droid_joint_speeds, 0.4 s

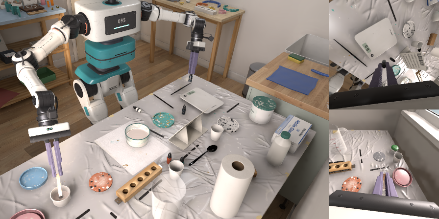R joints 58 68 -54 64 -117 49 15, 628 -650 151, 63 -27 -73, -33 -94 6, 9. L joints 65 62 -56 112 -93 80 -68, 482 225 186, 25 -35 -90, 86 -34 37, 14. Torso joints 338. Base. Camera 1276 -854 903, -54 60 -60, 70 71 8

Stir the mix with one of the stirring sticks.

[-0.11, 0.06, -0.01, 0.08, 0.01, -0.08, 0.07, 0.95, 0.00, 0.00, 0.00, 0.00, 0.00, 0.00, 0.00, 0.92, 0.000, 0.000, 0.000, 0.000]
